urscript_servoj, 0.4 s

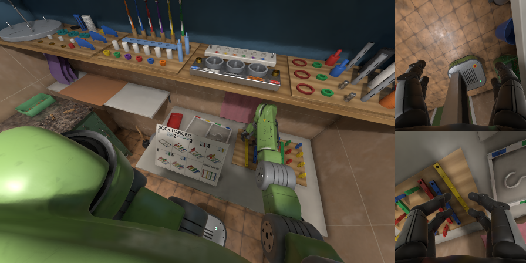R joints -9 25 39 32 140 119 81, 619 -116 951, 0 0 -100, 38 93 0, 30, tips 18 -23 146, 18 23 146, -18 23 146, -18 -23 146. L joints 90 -55 67 81 38 -113 102, 82 437 873, 1 0 -100, 91 -42 0, 126, tips 18 74 147, 18 -74 147, -18 -74 147, -18 74 147. Torso joints 812. Base. Head 21 54. Camera 98 26 1650, 55 21 -81, 36 -93 0
servoj([-0.1494, 0.4343, 0.6846, 0.5614, 2.4437, 2.0701, 1.4071]) # right
rq_move(194) # right
set_thumb([0.018, -0.023, 0.146]) # right
set_index([0.018, 0.023, 0.146]) # right
set_middle([-0.018, 0.023, 0.146]) # right
set_ring([-0.018, -0.023, 0.146]) # right
servoj([1.5685, -0.9620, 1.1748, 1.4056, 0.6549, -1.9767, 1.7872]) # left
rq_move(0) # left
set_thumb([0.018, 0.074, 0.147]) # left
set_index([0.018, -0.074, 0.147]) # left
set_middle([-0.018, -0.074, 0.147]) # left
set_ring([-0.018, 0.074, 0.147]) # left
set_torso([0.812])
set_base([0.000, 0.000, 0.0000])
set_head([0.3723, 0.9457])

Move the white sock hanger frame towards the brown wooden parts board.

servoj([-0.1636, 0.4436, 0.6782, 0.5573, 2.4388, 2.0694, 1.4208]) # right
set_thumb([0.018, -0.022, 0.146]) # right
set_index([0.018, 0.023, 0.147]) # right
set_middle([-0.018, 0.023, 0.147]) # right
set_ring([-0.018, -0.023, 0.147]) # right
servoj([1.5665, -0.9330, 1.1725, 1.3761, 0.6566, -1.9810, 1.7914]) # left
set_base([0.037, 0.069, 0.1349])
